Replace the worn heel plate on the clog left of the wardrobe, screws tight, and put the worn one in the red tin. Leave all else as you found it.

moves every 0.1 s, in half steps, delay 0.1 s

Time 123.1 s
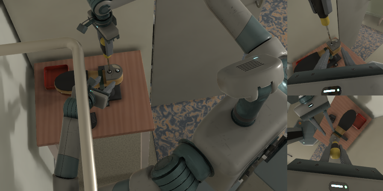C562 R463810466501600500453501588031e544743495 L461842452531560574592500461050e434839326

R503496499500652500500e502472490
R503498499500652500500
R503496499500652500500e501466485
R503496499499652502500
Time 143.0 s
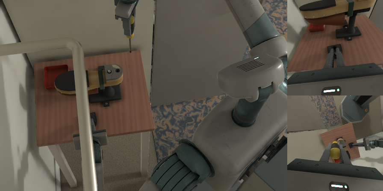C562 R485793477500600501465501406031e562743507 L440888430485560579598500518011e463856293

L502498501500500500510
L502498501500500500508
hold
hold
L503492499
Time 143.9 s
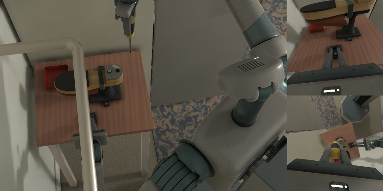C562 R485793477500600501465501406031e562743507 L440886430486560579598500518019e462856293

L542382541500528500500
L551372553500532500500
L556368561500536500500
L560372569501538498500
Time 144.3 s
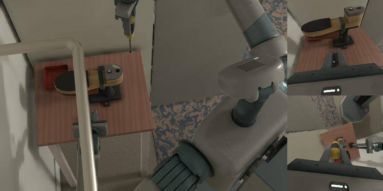C562 R485793477500600501465501406031e562743507 L445870435495560580600500506019e451850299

L561376578503538499500
L562388587503538499500
L563400600502538501500
L560424610500538500500
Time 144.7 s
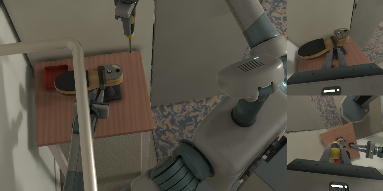C562 R485793477500600501465501406031e562743507 L454851447511560579599500486019e440844316

L555452616500536500500
L543478597500530500500
L528496562
L514502526
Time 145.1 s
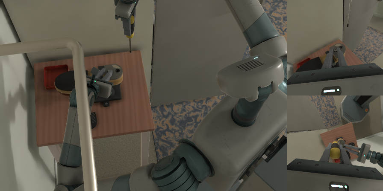C562 R485793477500600501465501406031e562743507 L462842465527560576594500467019e435841339

L504504506
hold
hold
hold
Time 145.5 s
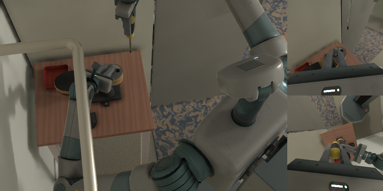C562 R485793477500600501465501406031e563743507 L464842468530560575593500463019e436841343

L502498501
hold
hold
L503500499
L503504499
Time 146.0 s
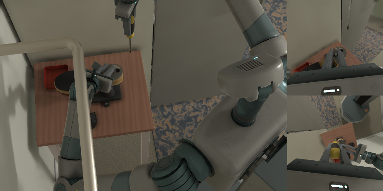C562 R485793477500600501465501406031e563743507 L464842468530560575593500463019e436841343

L503510499
L502514501
L502514501
L502510501
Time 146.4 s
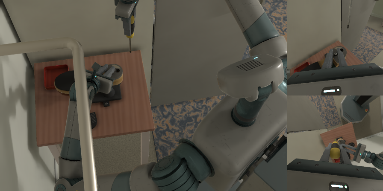C562 R485793477500600501465501406031e563743507 L464844469530560575593500463019e436841342

L503506499502502501500
hold
hold
L503498499500500500496
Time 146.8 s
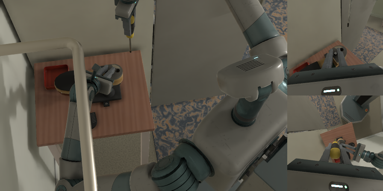C562 R485793477500600501465501406031e563743507 L464846469530559575593500463019e437842342

hold
hold
hold
L503498499500500500493
hold
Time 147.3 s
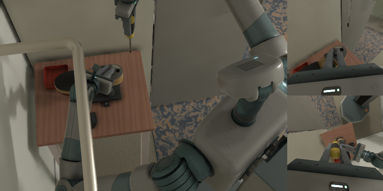C562 R485793477500600501465501406031e563743507 L464846469530559575593500463015e437842342

hold
L503494499
L503492499500500500496
hold
L501494498
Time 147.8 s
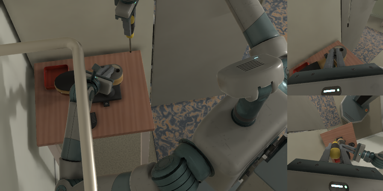C562 R485793477500600501465501406031e563743507 L464845469530559575593500463011e437842342

hold
hold
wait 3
L503490499
L501480496
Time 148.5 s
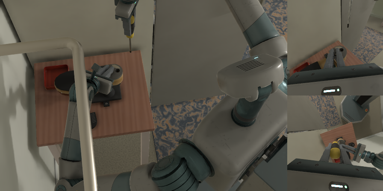C562 R485793477500600501465501406031e563743507 L464845468530559575593500463011e436842342

L497464486500496500500
L485454471500490500500
L467464441500480500500
L452486412500472500500
